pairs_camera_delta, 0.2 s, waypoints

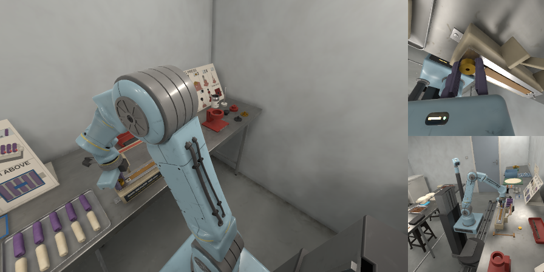R -312 163 555, 0 78 62, -12 -62 78, 27. Base. Camera 551, 0 -78 -62

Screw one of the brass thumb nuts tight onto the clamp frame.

position x=+5 y=-2 z=-1 rotation rx=+0.0 ry=+17.3 rz=+14.3 grip=-26 | base forward=+0 left=+0 turn_left=+0.0
